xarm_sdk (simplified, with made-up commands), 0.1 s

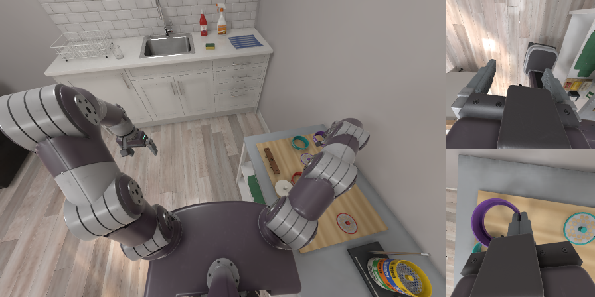R 481 -660 88, 22 -42 -88, -89 -46 0, 5. L 390 330 232, 0 0 -100, 0 -100 0, 94. Base. Camera 14 -6 799, 55 -3 -83, -6 -100 0
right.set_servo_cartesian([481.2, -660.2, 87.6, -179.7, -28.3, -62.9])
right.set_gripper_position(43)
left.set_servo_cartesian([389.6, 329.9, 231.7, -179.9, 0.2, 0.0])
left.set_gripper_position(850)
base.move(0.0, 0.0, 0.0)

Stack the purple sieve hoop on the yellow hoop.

right.set_servo_cartesian([428.1, -644.6, 102.5, -179.2, -27.4, -67.1])
right.set_gripper_position(3)
left.set_servo_cartesian([389.3, 329.9, 231.8, -180.0, 0.1, 0.0])
